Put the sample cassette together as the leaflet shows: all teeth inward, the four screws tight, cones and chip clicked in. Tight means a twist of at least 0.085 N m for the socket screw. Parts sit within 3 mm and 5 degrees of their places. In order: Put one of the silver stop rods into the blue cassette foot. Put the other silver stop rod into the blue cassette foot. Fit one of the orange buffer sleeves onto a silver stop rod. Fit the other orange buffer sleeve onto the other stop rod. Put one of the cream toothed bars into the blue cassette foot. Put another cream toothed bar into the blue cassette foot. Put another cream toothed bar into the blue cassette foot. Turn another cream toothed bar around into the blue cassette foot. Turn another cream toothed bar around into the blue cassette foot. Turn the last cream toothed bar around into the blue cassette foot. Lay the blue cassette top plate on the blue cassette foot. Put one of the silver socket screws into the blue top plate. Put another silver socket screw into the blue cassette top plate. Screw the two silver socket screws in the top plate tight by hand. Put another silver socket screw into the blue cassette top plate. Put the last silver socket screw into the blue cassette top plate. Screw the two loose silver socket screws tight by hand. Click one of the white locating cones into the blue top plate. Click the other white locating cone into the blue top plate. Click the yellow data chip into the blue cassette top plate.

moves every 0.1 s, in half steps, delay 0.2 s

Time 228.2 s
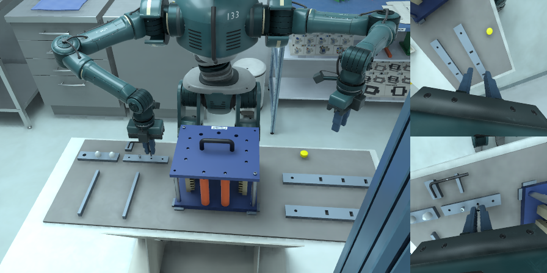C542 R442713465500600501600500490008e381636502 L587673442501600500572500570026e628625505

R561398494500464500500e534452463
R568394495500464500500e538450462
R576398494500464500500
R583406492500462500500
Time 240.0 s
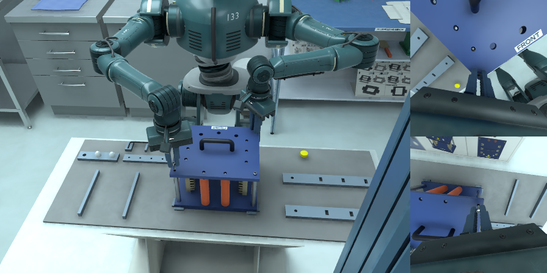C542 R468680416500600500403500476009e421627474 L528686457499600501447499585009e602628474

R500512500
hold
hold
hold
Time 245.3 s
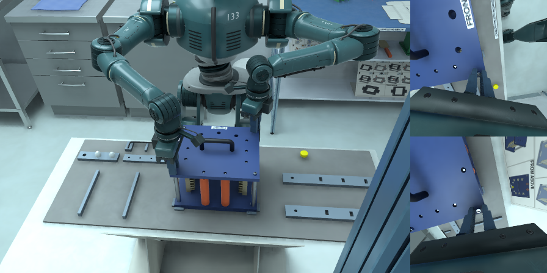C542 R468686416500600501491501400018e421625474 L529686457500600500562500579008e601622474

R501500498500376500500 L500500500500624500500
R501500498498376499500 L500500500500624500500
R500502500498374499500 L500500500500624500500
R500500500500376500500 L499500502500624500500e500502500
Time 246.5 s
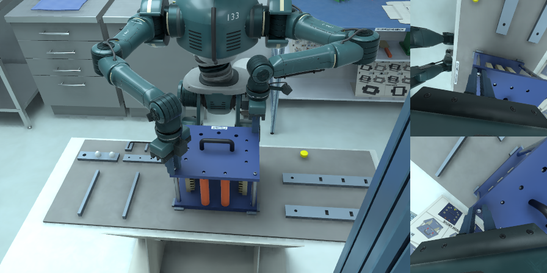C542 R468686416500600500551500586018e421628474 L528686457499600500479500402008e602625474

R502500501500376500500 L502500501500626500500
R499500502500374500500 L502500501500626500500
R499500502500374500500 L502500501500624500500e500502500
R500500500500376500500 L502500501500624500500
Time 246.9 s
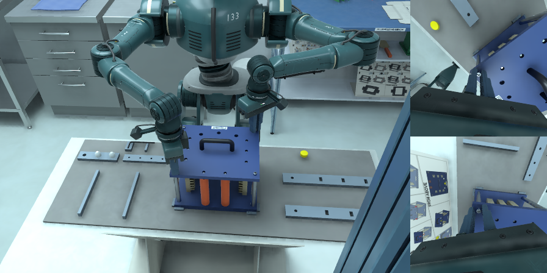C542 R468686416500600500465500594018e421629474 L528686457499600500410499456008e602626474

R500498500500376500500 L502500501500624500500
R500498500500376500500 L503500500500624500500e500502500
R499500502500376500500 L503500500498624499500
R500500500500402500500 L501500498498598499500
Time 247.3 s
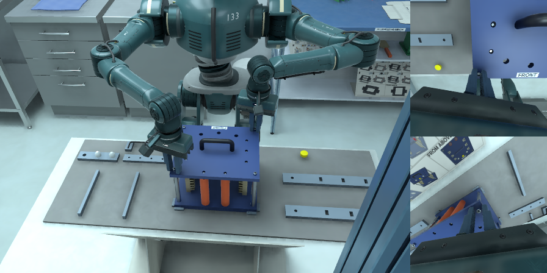C542 R468686416500600500405500530018e421630474 L528686457499600501410499543008e602628474

R502500501500450500500 L501500498501550498500
R502500501500486500500 L500500500501514498500
hold
hold
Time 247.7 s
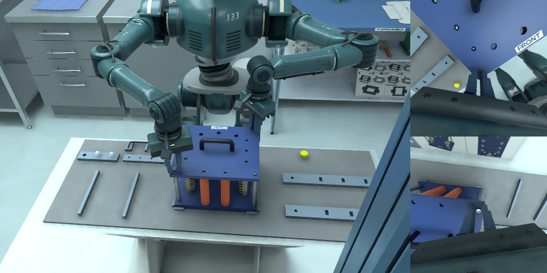C542 R468686416500600500403500475018e421630474 L528686457499600501446499584008e602628474

R500500500500500500482 L503500500500500500510
L501500498500500500509
L500500500
hold
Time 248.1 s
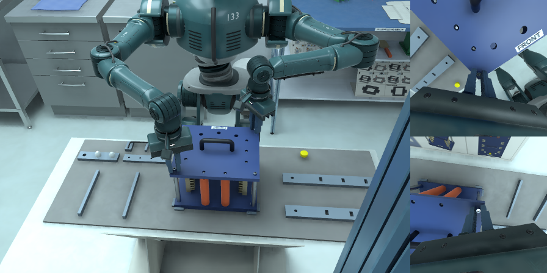C542 R468686416501600500403501475009e421630474 L529686457500600501446499584016e602628474

R500500500500510500500 L500500500500492500500
R500500500500550500500 L500500500500450500500
R501500498500596500500 L500500500500404500500e502494501
R500500497502620501500 L500500500500380500500
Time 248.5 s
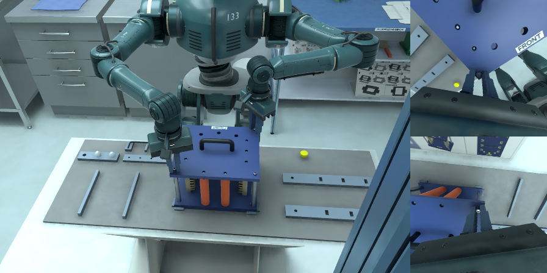C542 R468686416501600500402501481009e421630474 L529686457500600501442499581017e602628474

R498500499502624501500 L500500500500376500500
R498500499500624500500e501488498 L500500500500376500500
R498500499499624502500 L499500502500374500500e502494501
R498500499499624502500 L499500502500374500500
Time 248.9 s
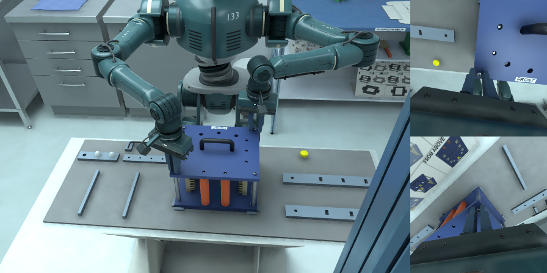C542 R468686416500600501420500561009e421630474 L529686457499600501401499510017e602627474

R498500499500626500500 L498500499500376500500
R498500499500626500500 L498500499500376500500e500494500
R498500499502626501500 L500500500500376500500
R498500499502624501500 L499500502500374500500
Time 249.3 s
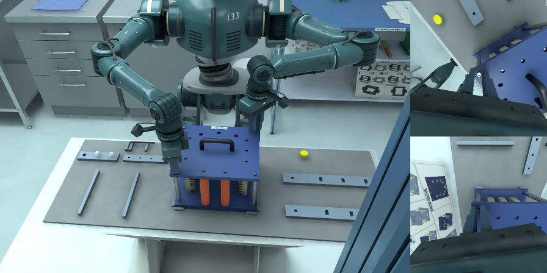C542 R468686416500600500498500600009e421628474 L529686457499600500430500429017e602627474

R497500500500624503500 L500500500500374500500e497490500
R497500500499624502500 L498500499500376500500
R497500500500626500500 L498500499500376500500
R497500500500626500500 L499500502500376500500
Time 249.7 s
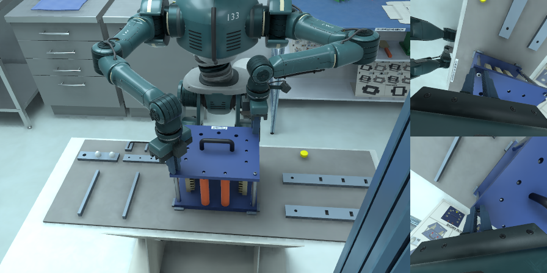C542 R468686416500600501577500564009e422628474 L529686457500600500513500401017e602625474

R499500502502624501500 L500500500500376500500
R499500502502624501500 L500500500500376500500e497488500
R499500502502624501500 L498500499500374500500
R499500502502624501500 L498498499500374500500
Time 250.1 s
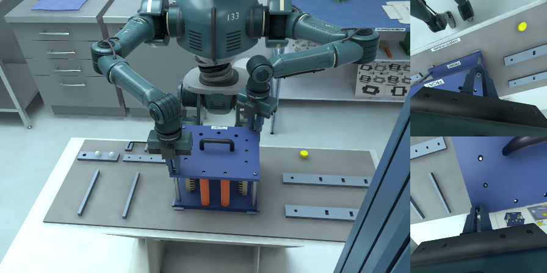C542 R468686416500600500598500480009e421627474 L528686457500600500585500448017e602625474

R499500502502624501500 L500500500500376500500
R499500502502626501500 L503500500500376500500
R502500501500626500500 L502500501500376500500e497494500
R502500501500624500500 L500498500500374500500
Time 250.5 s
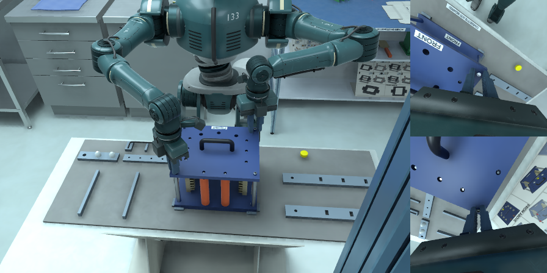C542 R468686416500600501545501411009e421626474 L528686457500600500594500534017e601623474

R502500501502616501500 L500498500500384500500
R500500500502574501500 L500500500500426500500
R500500500500530500500 L500502500500470500500
hold
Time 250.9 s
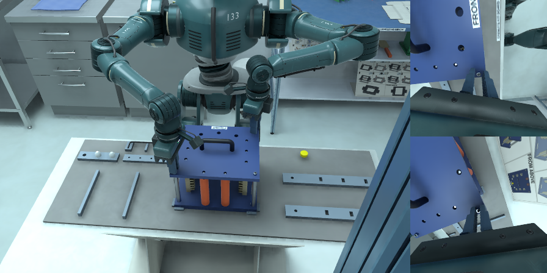C542 R468686416500600501463501407009e421625474 L529686457500600500537500593017e601622474

L500500500
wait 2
R500500500500500500510 L500500500500500500482
R500500500500500500508
hold
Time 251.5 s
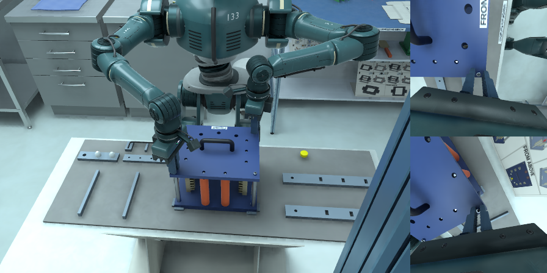C542 R468686416500600500458501409009e421625474 L529686457500600500532500595017e601622474

hold
R500500500500472500500 L500500500500528500500e502494501
R500500500500424500500 L500500500500576500500
R500500500500390500500 L500500500500610500500
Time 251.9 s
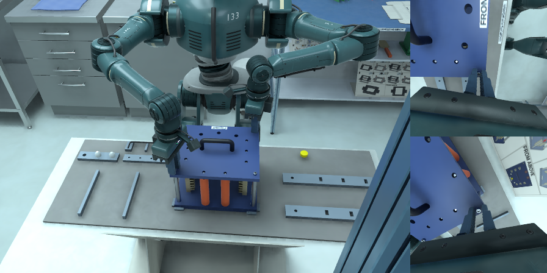C542 R468686416500600500458501409017e421625474 L529686457500600500531500595009e601622474

R500500500500378500500 L500500500500622500500
R500500500500376500500 L500500500500624500500e500502500
R500500500500374500500 L500500500500624500500
R501500498500374500500 L500500500500624500500
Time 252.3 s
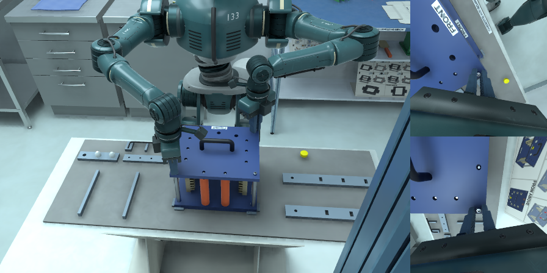C542 R468686416500600501524501403017e421626474 L529686457500600500584500554008e601623474

R501500498500376500500 L500500500500626500500
R500500500500376500500 L500500500500626500500
R500500500498376499500 L499500502500624500500e500500500
R500500500501376498500 L499500502500624500500
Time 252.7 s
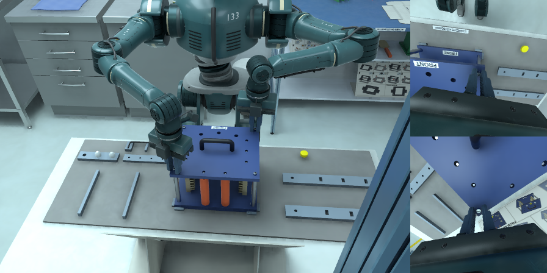C542 R468686416499600501591501459017e422627474 L528686457500600500595500468008e602624474

R500500500500376500500 L499500502500624500500
R500500500500374500500 L499500502500626500500
R500500500498374499500 L499500502500626500500e500500500
R500500500500376500500 L502500501500624500500
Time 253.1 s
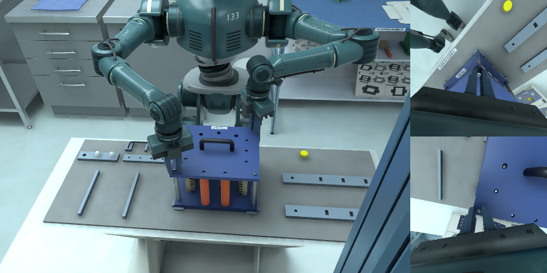C542 R468686416499600501589500545017e422628474 L528686457500600500534500406008e602625474

R500500500500376500500 L502500501500624500500
R500500500500376500500 L502500501500626500500
R500500500501376498500 L502500501500624500500
R500500503500376500500 L502500501500624500500e502500501
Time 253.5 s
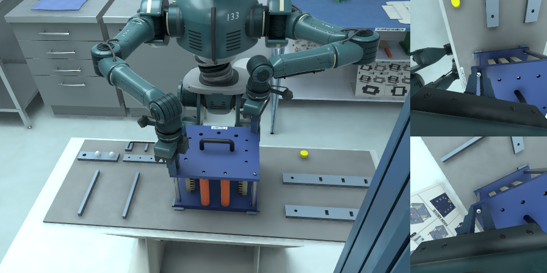C542 R468686416499600500520500598017e421629474 L528686457499600500447500415008e602626474

R502498501500374500500 L502500501501624498500
R500498500500374500500 L502500501501624498500
R500500500500376500500 L502500501500626500500
R499500502500376500500 L502500501500626500500e500500500
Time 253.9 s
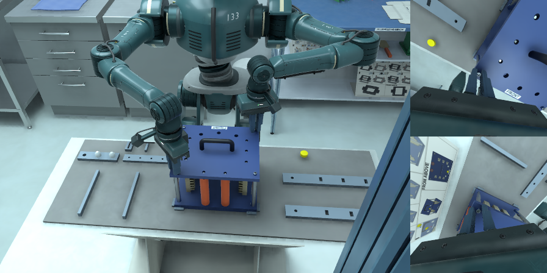C542 R468686416500600500436500576017e421630474 L528686457499600500401499488008e602627474

R499500502500376500500 L503500500500624500500
R500500500500402500500 L503500500501596498500
R500500500500450500500 L503500500501550498500
R502500501500486500500
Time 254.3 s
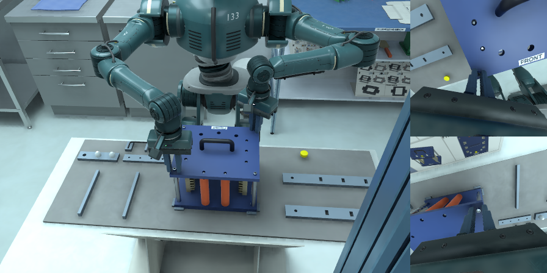C542 R468686416500600500400500497017e421630474 L528686457499600501429499570008e602627474

R500500500
hold
hold
hold
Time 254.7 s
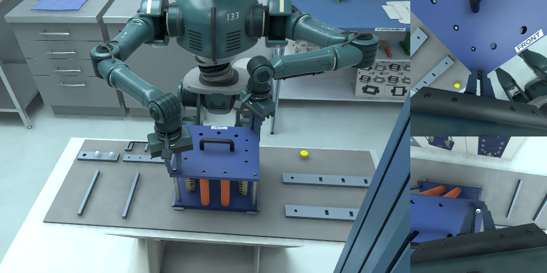C542 R468686416500600500403500475017e421630474 L528686457499600501447499585008e602628474

R502500501500500500483 L503500500498500499510
L501500498498498499508
L501500498500498500500
L500500500
R500500500500528500500 L500500500500472500500
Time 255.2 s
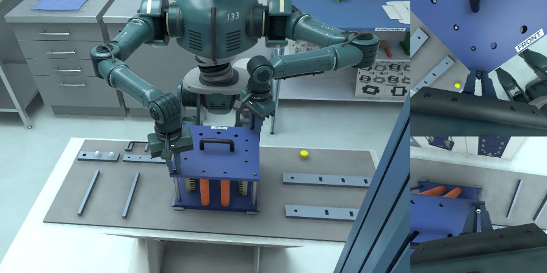C542 R468686416500600500403500475009e421630474 L529686457500600501447499585017e602628474

R500500500500574500500 L499500502500426500500
R500500500500610500500e502490501 L499500502500390500500e498494499
R500500500500622500500 L500500500500378500500
R500500500500624500500 L500500500500376500500
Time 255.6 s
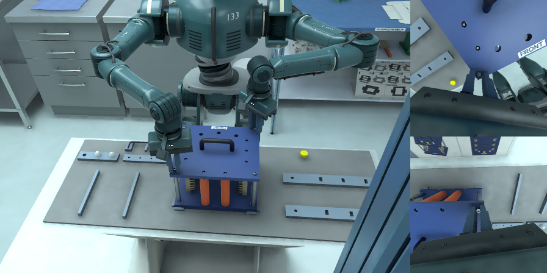C542 R468686416500600500400500499009e421630474 L529686457499600501428499569016e602628474

R498500499500626500500 L500500500500374500500e502494501
R498500499500626500500 L499500502500374500500
R498500499500624500500 L499498502500376500500
R498500499500624500500 L500500500500376500500
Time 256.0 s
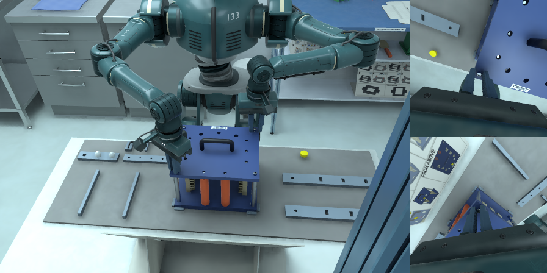C542 R468686416500600500436500577009e421629474 L529686457499600500401500488016e602627474

R498500499502624501500 L500500500500376500500e502490501
R498500499502626501500 L498500499500374500500
R498500499500626500500 L498500499500376500500
R498500499499624502500 L498500499500376500500
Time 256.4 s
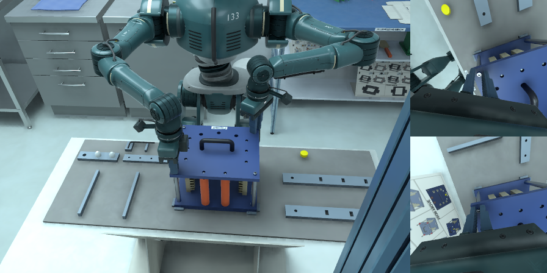C542 R468686416500600500520500598009e421629474 L529686457500600500448500415016e602626474

R497500500499624502500 L500500500500376500500
R497500500500624500500 L500500500500376500500e497490500
R497500500500624500500 L500500500500374500500
R499500502502624501500 L498498499498374499500
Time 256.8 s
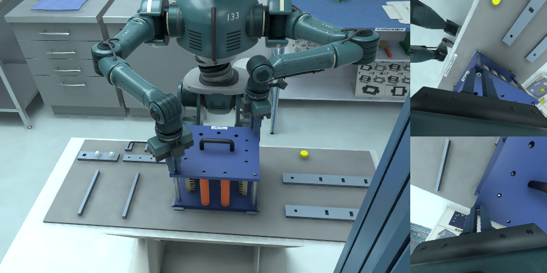C542 R468686416500600500589500545009e421628474 L528686457500600500534500406016e602625474

R499500502502624501500e503488500 L498500499500376500500
R499500502502626501500 L498500499500376500500
R499500502502626501500 L500500500500376500500
R499500502502624501500 L500500500500376500500e497490500
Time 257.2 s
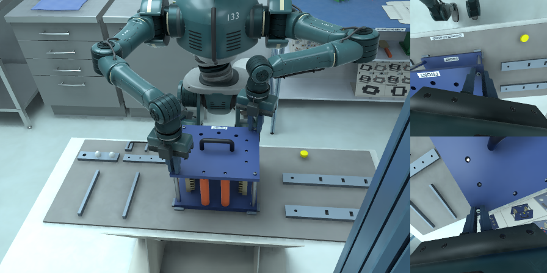C542 R468686416500600501591500458009e421627474 L528686457500600500595500468016e601624474

R499500502500624500500 L500500500500374500500
R500500500500624500500 L500498500500374500500
R500500500502624501500 L500500500500376500500
R500500500502598501500 L500500500500402500500
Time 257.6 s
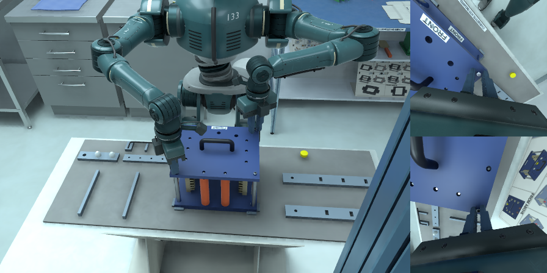C542 R468686416500600500524500403009e421626474 L528686457500600500584500555016e601622474

R500500500500550500500 L502500501500450500500
R500500500500514500500
L500500500
hold
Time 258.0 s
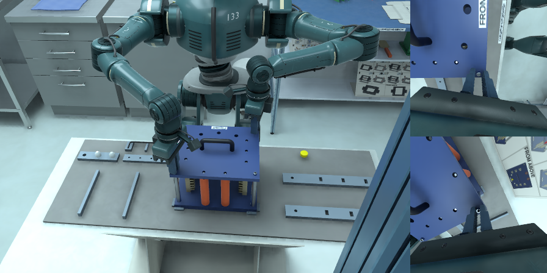C542 R468686416500600501459501409009e421625474 L529686457500600501532500595016e601622474

hold
hold
R500500500500500500510 L500500500500500500483
R500500500500500500508
hold
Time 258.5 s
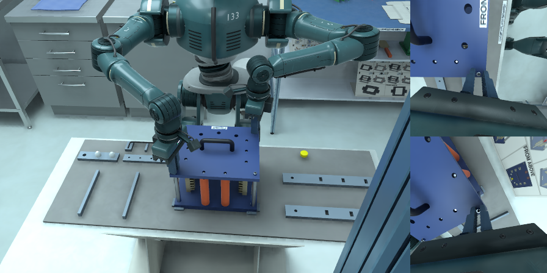C542 R468686416500600501458501409009e422625474 L529686457500600501532500595016e601622474

hold
R500500500500474500500 L500500500500526500500e497494500
R500500500500426500500 L500500500500574500500
R500500500500390500500 L500500500500610500500
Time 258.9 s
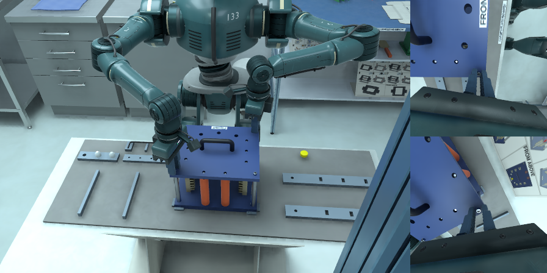C542 R468686416500600501458501409017e422625474 L529686457500600501532500595009e601622474

R500500500500376500500 L500500500500622500500
R500500500500374500500 L500500500500624500500e498504499
R500500500500376500500 L500500500500626500500
R500500500500376500500 L500500500500626500500
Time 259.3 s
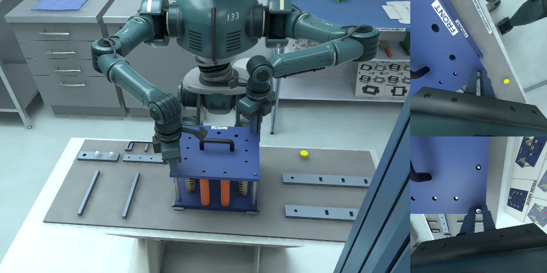C542 R468686416500600501524501403017e422626474 L529686457500600500584500554009e601623474

R500500500501376498500 L499500502500624500500
R500500500501376498500 L499500502500624500500e500500500
R500500500498376499500 L499500502500624500500
R500500500498374499500 L499500502500626500500
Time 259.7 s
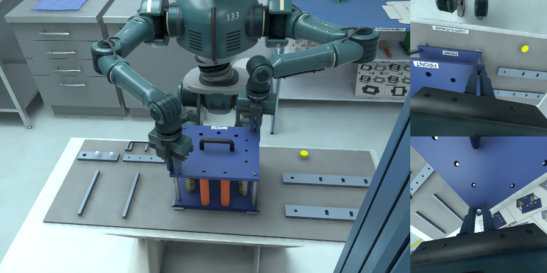C542 R468686416500600501591501459017e422627474 L528686457500600500595500468009e602624474

R500498500500374500500 L499500502500626500500
R500500500500376500500 L500500503500624500500e500504500
R500500500498376499500 L502500501500624500500
R500500500498376499500 L502500501500626500500
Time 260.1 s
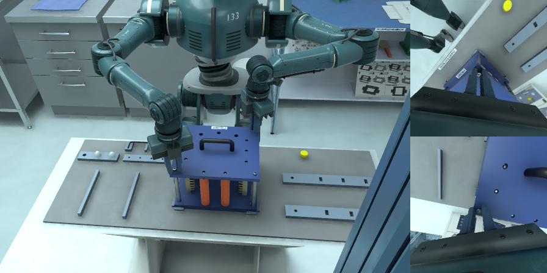C542 R468686416499600501589500546017e422628474 L528686457500600500534500406009e602625474

R500500500500376500500 L502500501500624500500e502502501
R500500500500374500500 L502500501500624500500
R502500501500374500500 L502500501500624500500
R502498501500376500500 L502500501500626500500
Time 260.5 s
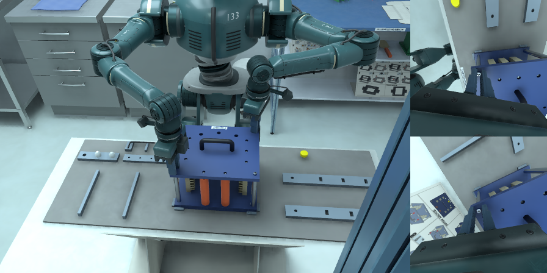C542 R468686416500600500520500598017e421629474 L528686457499600500447499415009e602626474

R500498500500376500500 L502500501501626498500e498500499
R500500500500376500500 L502500501501624498500
R499500502500376500500 L503500500500624500500
R499500502500374500500 L501500498500624500500
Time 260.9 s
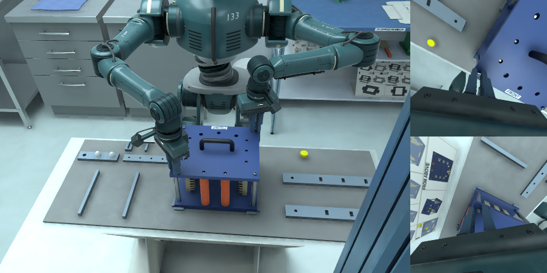C542 R468686416500600500436500576017e421630474 L528686457499600500401499489009e602627474

R500500500500374500500 L501500498500624500500e500496500
R500500500500402500500 L501500498498598499500
R500500500500450500500 L501500498498550499500
hold
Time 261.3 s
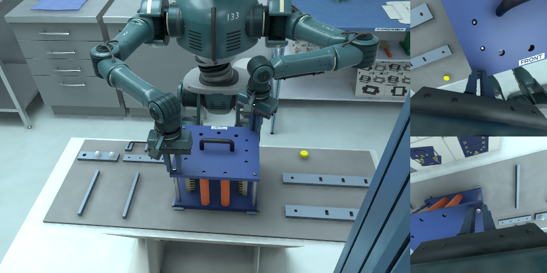C542 R468686416500600500400500497017e421630474 L529686457499600501429498570009e602628474

L500500500500502500500
hold
hold
R500500500500500500483 L501500498500500500510
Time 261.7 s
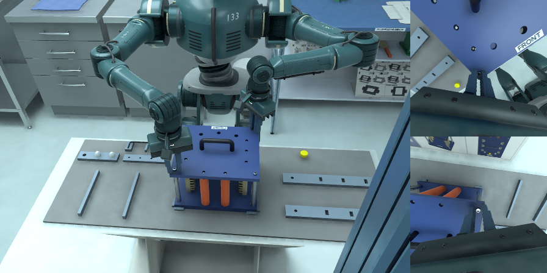C542 R468686416500600500403500475017e421631474 L529686457499600501446499584009e602627474

L501500498500500500508
hold
hold
R500500500500510500500 L499500502500490500500
R500500500500550500500 L499500502500450500500
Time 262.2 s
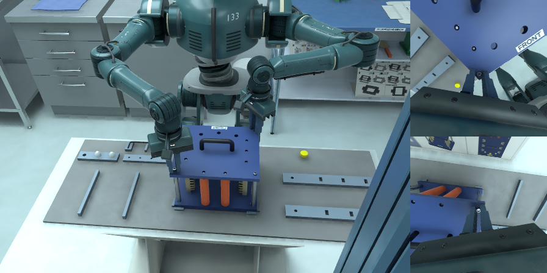C542 R468686416500600500403500475009e421631474 L529686457499600501447499585017e602627474

R500500500500594500500e500490500 L499500502500404500500
R500500500500618500500 L500500500500382500500
R500500500500624500500 L500500500500376500500
R498500499500626500500 L500500500500374500500
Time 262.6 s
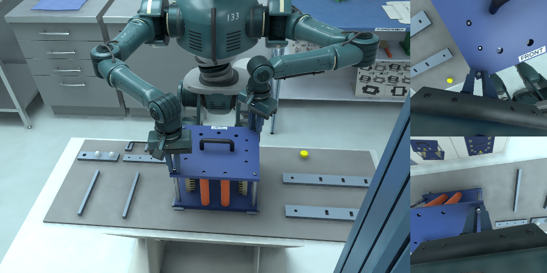C542 R468686416500600500400500509009e421630474 L529686457499600501421499561017e602627474

R498500499502626501500 L499500502500374500500
R498500499502626501500 L499500502500376500500e502490501
R498500499500624500500 L500500500500376500500
R498500499500624500500 L500498500500376500500
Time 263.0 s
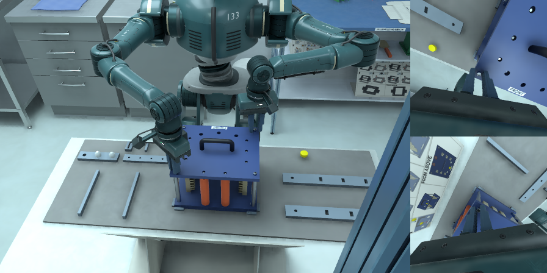C542 R468686416500600500445500583009e421629474 L529686457499600500403500476017e602627474

R498500499500624500500 L500500500500374500500
R498500499500626503500 L498500499500376500500
R498500499500626503500 L498500499500376500500e500492500
R498500499499624502500 L500500500500376500500
